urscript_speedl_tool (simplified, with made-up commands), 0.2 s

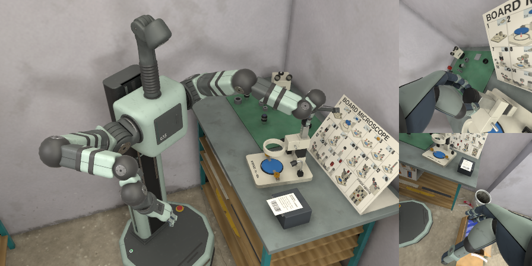R -169 956 752, -32 88 36, 93 35 -3, 81, tips 13 -10 103, 18 89 104, 3 90 105, -11 90 102. L 395 954 1201, -1 100 0, -1 0 -100, 27, tips 13 -19 104, 20 -59 105, 5 -59 105, -8 -34 53. Base. Camera 1209, -2 64 77, 100 4 0

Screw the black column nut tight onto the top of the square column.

right: speedl(in_tool([-0.002, -0.001, 0.000, 0.00, 0.00, 0.00]), a=5)
right: rq_move(0)
right: set_thumb([0.000, 0.000, 0.000])
right: set_index([0.000, 0.000, 0.000])
right: set_middle([0.000, 0.000, 0.000])
right: set_ring([0.000, 0.000, 0.000])
left: speedl(in_tool([-0.002, -0.006, -0.002, 0.00, -0.02, 1.49]), a=5)
left: rq_move(217)
left: set_thumb([0.001, -0.008, -0.002])
left: set_index([0.000, 0.010, -0.002])
left: set_middle([0.000, 0.009, -0.003])
left: set_ring([0.000, 0.000, -0.007])
set_base([0.000, 0.000, 0.00])
